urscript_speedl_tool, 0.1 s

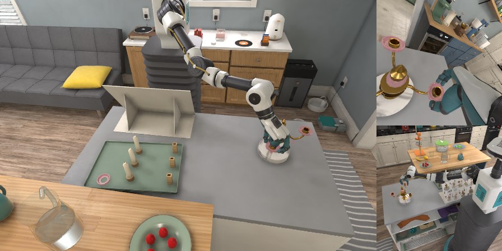R 324 647 579, 0 100 -1, 69 0 -73, 48, tips 17 14 125, 23 77 126, 6 77 125, -10 43 56, -22 42 51. Base. Camera 798, -2 68 74, 100 3 0

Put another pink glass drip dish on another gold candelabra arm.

speedl(in_tool([0.000, 0.000, 0.000, 0.00, 0.00, 0.00]), a=5)
rq_move(134)
set_thumb([-0.005, -0.224, 0.033])
set_index([0.005, 0.111, 0.022])
set_middle([-0.007, 0.113, 0.028])
set_ring([0.000, 0.000, 0.000])
set_little([0.000, 0.000, 0.000])
set_base([0.000, 0.000, 0.00])
